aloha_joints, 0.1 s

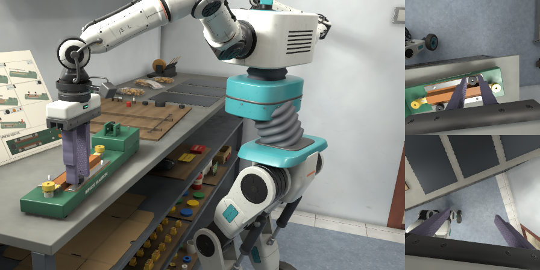R joints 108 80 -85 113 -78 109 -138, 360 -399 198, 0 0 -100, -13 -99 0, 128. L joints 44 126 -91 74 129 -63 141, 45 751 64, -1 0 -100, -39 92 0, 33. Torso joints 325. Base. Camera -666 1231 428, 59 -75 -30, -77 -63 5
[0.777, 2.201, -1.594, 1.295, 2.255, -1.102, 2.465, 0.26, 1.880, 1.404, -1.483, 1.974, -1.364, 1.910, -2.408, 1.00, 0.325, 0.000, 0.000, 0.000]

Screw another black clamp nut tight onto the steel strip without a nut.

[0.727, 2.197, -1.596, 1.287, 2.309, -1.083, 2.725, 0.00, 1.880, 1.404, -1.483, 1.974, -1.363, 1.910, -2.408, 1.00, 0.325, 0.000, 0.000, 0.000]
